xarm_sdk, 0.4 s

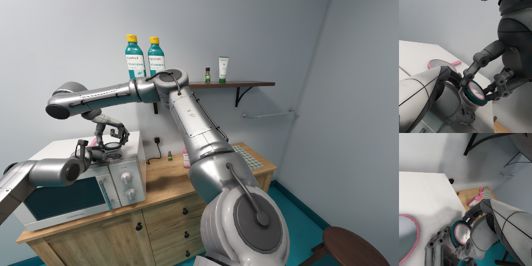R 673 -402 1136, 4 15 -99, -24 -96 -15, 64, tips 12 10 134, 26 90 135, 7 91 135, -11 47 60. L 674 -390 1093, -8 -90 -44, -100 9 0, 56, tips 13 -14 134, 26 -86 135, 7 -87 135, -11 -47 60. Camera 95 -86 1425, 39 -83 -41, -91 -43 0
right.set_servo_cartesian([673.5, -401.6, 1135.6, -171.2, -0.1, -13.9])
right.set_gripper_position(528)
right.move_thumb(11.9, 9.8, 133.7)
right.move_index(26.2, 90.2, 135.4)
right.move_middle(6.5, 90.6, 135.4)
right.move_ring(-10.7, 46.9, 60.1)
left.set_servo_cartesian([673.8, -389.8, 1093.4, 179.7, -64.2, -94.8])
left.set_gripper_position(458)
left.move_thumb(12.7, -14.5, 134.0)
left.move_index(26.2, -86.4, 135.5)
left.move_middle(6.5, -86.8, 135.3)
left.move_ring(-11.2, -46.8, 60.2)

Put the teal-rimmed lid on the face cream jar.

right.set_servo_cartesian([676.0, -393.6, 1133.3, -174.8, 0.0, -13.9])
right.set_gripper_position(404)
right.move_thumb(10.9, 30.8, 131.7)
right.move_index(24.9, 80.3, 134.6)
right.move_middle(7.5, 80.6, 133.4)
right.move_ring(-10.7, 46.2, 60.5)
left.set_servo_cartesian([674.4, -390.0, 1090.1, 179.7, -63.9, -94.7])
left.set_gripper_position(334)
left.move_thumb(14.7, -33.5, 131.9)
left.move_index(25.0, -76.5, 134.5)
left.move_middle(6.6, -77.6, 133.3)
left.move_ring(-11.1, -46.2, 60.4)
